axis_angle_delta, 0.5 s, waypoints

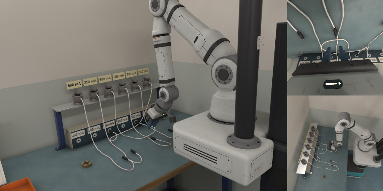R 491 17 71, 57 3 -82, -5 100 -1, 26. Camera -422 754 545, 77 -59 -26, -62 -78 -6

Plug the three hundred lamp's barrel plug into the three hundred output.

position: -3.0 0.8 -0.5; rotation: 0.25 0.38 0.89 1.1
